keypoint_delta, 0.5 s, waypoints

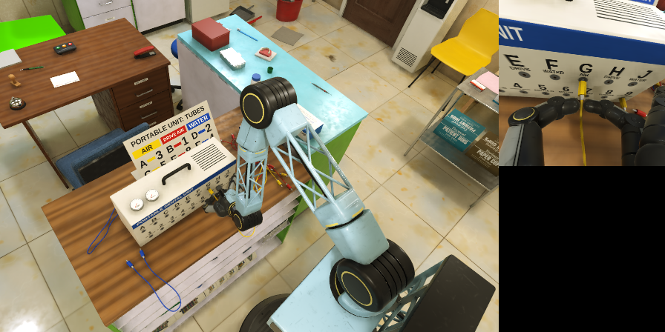R -36 1197 707, -46 61 65, 76 -11 64, 5, tips 0 -16 157, 30 124 158, 0 12 159, -30 125 157. Base. Camera 1303, 8 80 59, 100 -9 0

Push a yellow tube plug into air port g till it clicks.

R491498510504500504497501497t500504499i500499500m500495498r500500500 B500500500
